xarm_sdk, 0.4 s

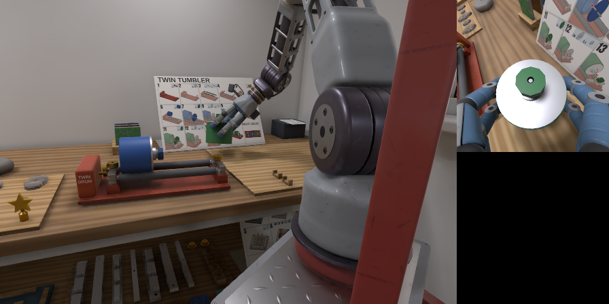R 796 -275 98, 52 48 -71, 47 -85 -23, 81, tips 19 -50 147, 18 47 147, -18 47 147, -18 -49 147. Base. Camera 205 420 290, 60 -75 -28, -78 -63 3
arm.set_servo_cartesian([796.0, -275.5, 98.3, -162.0, -41.8, 16.7])
arm.set_gripper_position(546)
arm.move_thumb(18.8, -50.1, 147.2)
arm.move_index(18.4, 46.9, 147.0)
arm.move_middle(-18.4, 47.1, 146.9)
arm.move_ring(-18.4, -49.2, 146.7)
base.move(0.0, 0.0, 0.0)

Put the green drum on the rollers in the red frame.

arm.set_servo_cartesian([755.8, -221.8, 127.1, -137.1, -14.9, -27.4])
arm.set_gripper_position(446)
arm.move_thumb(18.7, -37.7, 147.2)
arm.move_index(18.4, 24.0, 144.1)
arm.move_middle(-18.4, 23.3, 144.7)
arm.move_ring(-18.4, -22.5, 143.7)
